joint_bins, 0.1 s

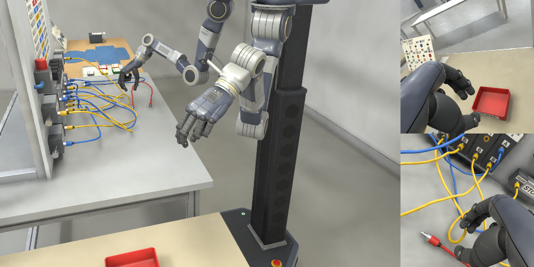R joints 32 23 25 86 26 -88 -49, 438 -454 929, 3 14 -99, 100 -2 3, 27, tips 15 26 125, 24 68 126, 6 68 125, -10 40 66, -21 39 59. L joints 43 22 8 120 20 -94 -1, 412 453 1103, 32 -8 -94, -78 -60 -21, 27, tips 15 -26 124, 23 -68 125, 6 -68 126, -10 -41 66, -22 -39 60. Torso joints 691. Base. Camera 620 1170 1492, -28 -85 -45, -95 31 1

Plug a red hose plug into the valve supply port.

123 120 128 130 129 137 131 73 128 128 128 128 128 128 128 128 128 128 128 128 128 128 128 128 128 128 128 128 128 128 72 128 128 128 128 128 128 128 128 128 128 128 128 128 128 128 128 128 128 128
